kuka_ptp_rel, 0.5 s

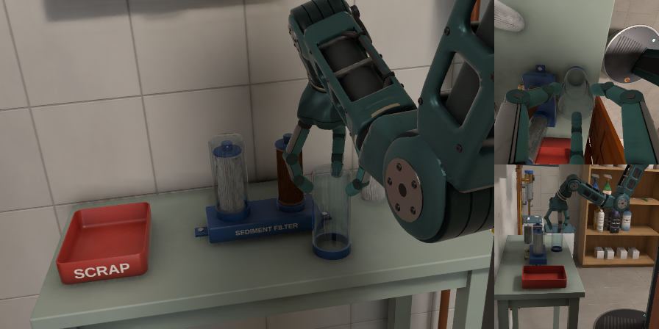R joints -26 16 102 -22 -84 -149, 485 153 120, 0 0 -100, -99 16 0, 55, tips 0 -36 152, 29 17 151, -33 19 152. Torso joints 745. Camera -214 147 454, 90 17 -40, 15 -99 -7

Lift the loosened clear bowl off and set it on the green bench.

PTP_REL {A1 0.08, A2 2.56, A3 4.58, A4 0.17, A5 -6.63, A6 -2.73}
GRIP(62.7)
SET_thumb({thumb_x 0.0, thumb_y -4.5, thumb_z 0.4})
SET_index({index_x 5.8, index_y 3.6, index_z 0.6})
SET_middle({middle_x -3.2, middle_y 2.2, middle_z 0.4})
